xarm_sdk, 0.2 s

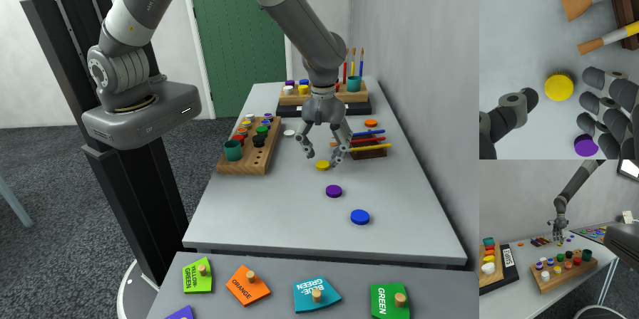R 472 303 52, 0 0 -100, 96 27 0, 47, tips 0 -36 176, 30 34 178, 0 34 178, -30 34 178. Base. Camera 827 -374 530, -61 59 -53, 75 65 -14
arm.set_servo_cartesian([471.9, 303.3, 51.5, 180.0, 0.0, 105.5])
arm.set_gripper_position(260)
arm.move_thumb(0.0, -36.0, 175.8)
arm.move_index(30.3, 33.9, 178.4)
arm.move_middle(0.0, 33.8, 178.2)
arm.move_ring(-30.3, 33.9, 178.2)
base.move(0.0, 0.0, 0.0)

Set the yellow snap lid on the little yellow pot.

arm.set_servo_cartesian([471.0, 303.1, 41.4, 180.0, 0.0, 105.5])
arm.set_gripper_position(262)
arm.move_thumb(0.0, -36.3, 175.8)
arm.move_index(30.3, 34.2, 178.5)
arm.move_middle(0.0, 34.0, 178.2)
arm.move_ring(-30.3, 33.3, 178.4)
